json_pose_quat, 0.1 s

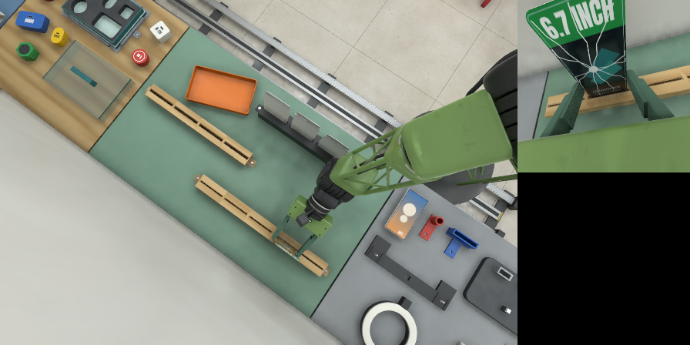R 897 296 869, 57 66 -49, 76 -65 0, 73. Base. Camera 970 200 1722, -1 -13 -99, -100 9 0
{"arm": {"position": [0.897, 0.296, 0.869], "rotation": [0.210, -0.785, -0.361, -0.457], "gripper": 0.073}, "base": [0.000, 0.000, 0.000]}

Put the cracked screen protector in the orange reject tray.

{"arm": {"position": [0.897, 0.296, 0.878], "rotation": [0.210, -0.786, -0.361, -0.456], "gripper": 0.066}}
